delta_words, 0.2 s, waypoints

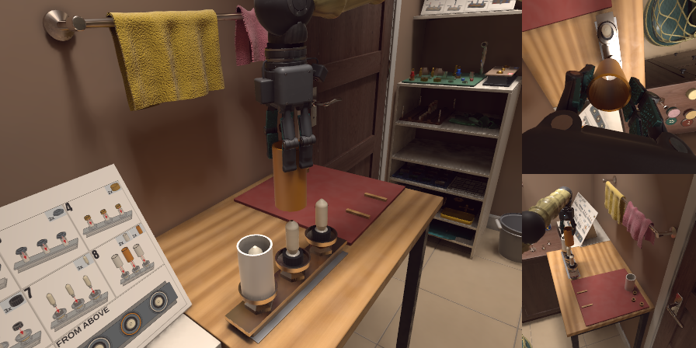R 35 209 548, 0 100 1, 36 1 -93, 56. Camera 1315, -2 41 91, 100 6 0

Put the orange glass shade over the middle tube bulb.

R right 2 down 14 near 15 tipaway 0 close 11
